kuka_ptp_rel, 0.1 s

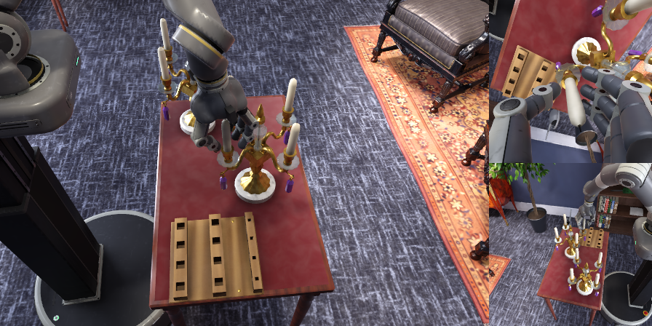R joints -35 42 -66 126 -100 -59 100, 490 -126 294, 13 7 -99, 91 38 14, 30, tips 0 -28 176, 30 26 178, 0 26 178, -30 26 178. Torso joints 969. Base. Camera 421 -699 917, 12 62 -78, 98 -17 2

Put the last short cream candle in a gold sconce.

PTP_REL {A1 -0.42, A2 -0.40, A3 -0.57, A4 -0.03, A5 -0.57, A6 -0.29, A7 0.57}
GRIP(31.8)
